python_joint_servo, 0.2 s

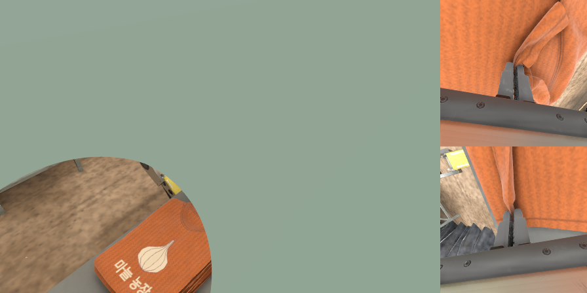R joints 114 40 -124 86 -54 97 -54, 410 -248 26, -46 0 -89, 89 -1 -46, 4. L joints 104 22 -119 47 -56 103 -69, 523 231 30, -38 0 -93, -93 0 38, 4. Torso joints 241. Base. Camera 1041 -764 750, -58 60 -56, 75 66 -8
right.servo_j([1.989, 0.707, -2.157, 1.495, -0.936, 1.690, -0.936])
right.gripper.move(0.004)
left.servo_j([1.814, 0.376, -2.075, 0.826, -0.985, 1.799, -1.207])
left.gripper.move(0.004)
torso.move(0.241)
base.move(0.000, 0.000, 0.000)

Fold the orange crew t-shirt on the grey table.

right.servo_j([1.988, 0.708, -2.156, 1.495, -0.936, 1.690, -0.939])
left.servo_j([1.818, 0.384, -2.073, 0.843, -0.987, 1.789, -1.201])
